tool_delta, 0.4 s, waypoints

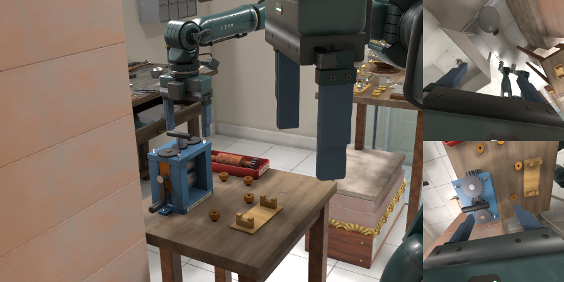R -69 361 1068, -1 100 1, 84 1 -54, 87. L 74 147 399, 0 100 0, -12 0 99, 110. Base. Camera 561, -2 35 94, 100 4 0

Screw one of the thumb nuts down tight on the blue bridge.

R471572517500499500451 L500500500
